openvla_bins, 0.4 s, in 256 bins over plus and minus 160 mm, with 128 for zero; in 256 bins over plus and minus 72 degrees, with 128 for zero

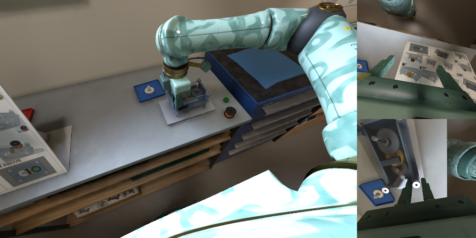R -7 -63 477, -1 57 82, 37 77 -52, 25. L -422 27 194, 1 57 82, -94 29 -19, 110. Base. Head -21 55. Camera 1280, 0 -57 -82

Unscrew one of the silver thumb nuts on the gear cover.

128 128 128 127 180 203 57 128 128 128 128 128 128 255 128 128 128 128 128
